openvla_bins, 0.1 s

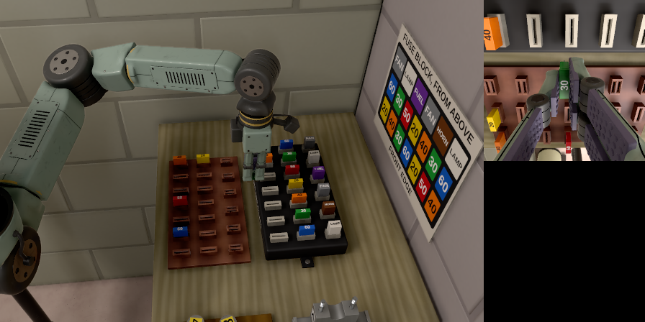R 24 20 964, -1 69 72, 10 72 -69, 8. Base. Camera 823, 1 -69 -73

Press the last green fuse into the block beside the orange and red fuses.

135 123 133 128 128 128 0 128 128 128
